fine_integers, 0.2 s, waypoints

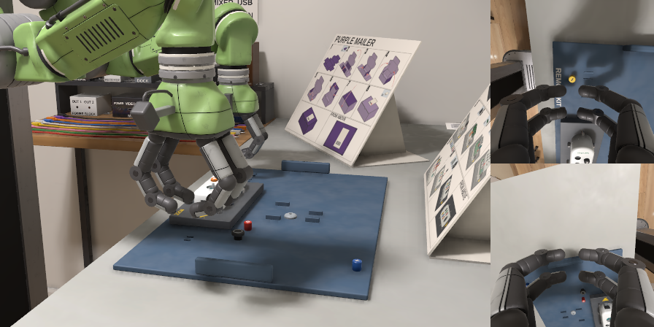R 459 -306 110, 1 0 -100, -99 17 -1, 17, tips 19 -17 131, 18 17 130, -18 17 130, -18 -17 130. L 359 181 46, 0 -1 -100, 100 3 0, 15, tips 19 15 131, 18 -16 130, -18 -15 131, -18 15 130. Base. Camera 692 -898 331, -27 93 -25, 96 28 -1
45866,-30586,11021,-20179,24008,-40,1730,1856,-1674,13055,1842,1655,13039,-1842,1664,13036,-1842,-1661,13035,35858,18130,4594,21768,22507,-72,1528,1865,1546,13091,1842,-1582,13036,-1842,-1535,13058,-1842,1526,13041,0,0,0

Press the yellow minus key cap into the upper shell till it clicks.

45908,-30599,10992,-20180,24008,-31,1741,1855,-1701,13035,1842,1698,13028,-1842,1691,13050,-1842,-1688,13048,35827,18547,4240,21822,22527,6,1559,1864,1540,13092,1842,-1592,13029,-1842,-1547,13051,-1842,1537,13034,10,-16,-2
